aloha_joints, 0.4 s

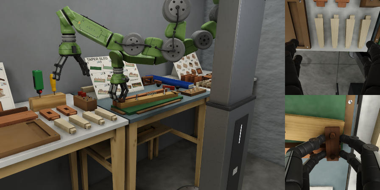R joints -50 37 15 42 141 117 100, 445 235 64, -1 0 -100, -1 100 0, 26, tips 19 -21 147, 18 21 147, -18 21 147, -18 -21 147. L joints 45 2 83 32 72 -161 117, 411 529 243, 0 0 -100, 0 -100 0, 126, tips 18 74 147, 18 -74 147, -18 -74 147, -18 74 147. Torso joints 808. Base. Camera -545 980 436, 70 -66 -27, -68 -73 1
[0.786, 0.042, 1.444, 0.563, 1.255, -2.817, 2.039, 1.00, 0.018, 0.074, 0.147, 0.018, -0.074, 0.147, -0.018, -0.074, 0.147, -0.018, 0.074, 0.147, -0.867, 0.653, 0.268, 0.731, 2.466, 2.041, 1.743, 0.21, 0.019, -0.021, 0.147, 0.018, 0.021, 0.147, -0.018, 0.021, 0.147, -0.018, -0.021, 0.147, 0.808, 0.000, 0.000, 0.000]

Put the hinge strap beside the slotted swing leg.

[0.786, 0.041, 1.445, 0.563, 1.256, -2.817, 2.039, 1.00, 0.018, 0.074, 0.147, 0.018, -0.074, 0.147, -0.018, -0.074, 0.147, -0.018, 0.074, 0.147, -0.866, 0.635, 0.310, 0.748, 2.433, 2.100, 1.710, 0.30, 0.019, -0.027, 0.147, 0.018, 0.027, 0.147, -0.018, 0.027, 0.147, -0.018, -0.027, 0.147, 0.808, 0.000, 0.000, 0.000]
